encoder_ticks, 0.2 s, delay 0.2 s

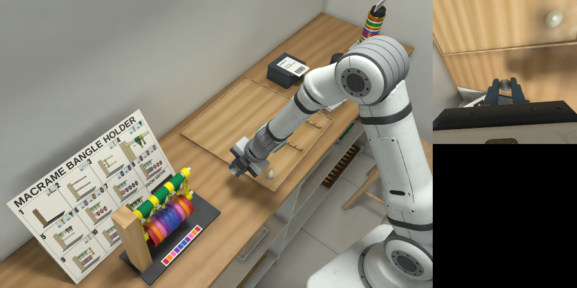R joints -9 30 126 -88 -8 -6, 555 112 87, 37 20 -91, -89 -21 -41, 22. Torso joints 518. Base. Camera 15 547 1015, 54 -36 -76, -56 -83 0
1941,2395,3482,1052,1959,1982,22,518,0,0,2048

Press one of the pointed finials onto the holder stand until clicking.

1947,2428,3439,973,1771,2060,0,518,0,0,2048
